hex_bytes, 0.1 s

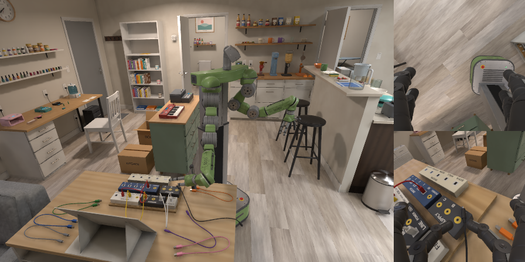R -121 862 1101, -59 51 63, 80 25 55, 126, tips 18 -83 143, 18 82 143, -18 18 146, -18 -18 147. L 720 785 1616, 0 100 0, -79 0 -61, 126, tips 18 74 147, 18 -74 147, -18 -74 147, -18 74 147. Base. Camera 1775, -2 43 90, 100 4 0

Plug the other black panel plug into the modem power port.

7E48018187F782D7C6000800800800800800800800800800800800800800800800800800800000800800800800800800800800800800800800800800800
